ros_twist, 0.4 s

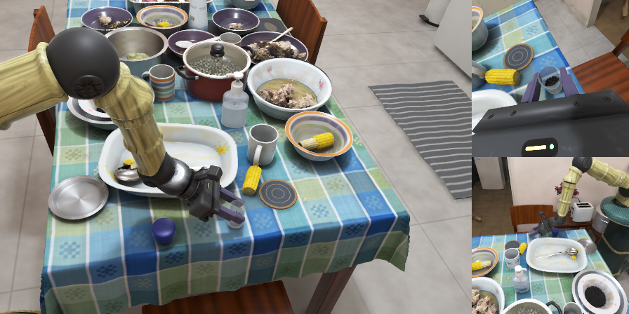R 692 43 795, 79 -18 -58, -22 -97 0, 37. Camera 489 -512 1549, 22 68 -70, 97 -23 8

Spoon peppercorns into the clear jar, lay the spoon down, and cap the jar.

twist: {linear: {x: 0.001, y: -0.001, z: -0.002}, angular: {x: 0.00, y: 0.00, z: 0.00}}
gripper: {position: 0.064}
